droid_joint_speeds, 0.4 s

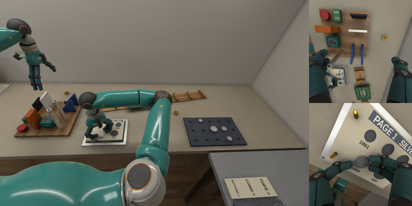R joints 115 44 -71 117 -87 93 -30, 399 -17 24, 1 -2 -100, 61 -79 2, 33, tips 0 -26 130, 12 24 131, -12 24 131. L joints 141 64 -92 63 -68 103 30, 608 261 219, 0 0 -100, 100 0 0, 126, tips 0 83 140, 12 -82 142, -12 -82 142. Torso joints 353. Base. Camera -32 -229 651, 72 -9 -68, -6 -100 6

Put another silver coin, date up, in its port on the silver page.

[-0.01, 0.03, 0.01, 0.00, 0.00, 0.00, -0.03, 0.73, 0.000, 0.000, 0.000, 0.000, 0.000, 0.000, 0.000, 0.000, 0.000, 0.00, 0.00, 0.00, 0.00, 0.00, 0.00, 0.00, 0.00, 0.000, 0.000, 0.000, 0.000, 0.000, 0.000, 0.000, 0.000, 0.000, 0.000, 0.000, 0.000, 0.000]
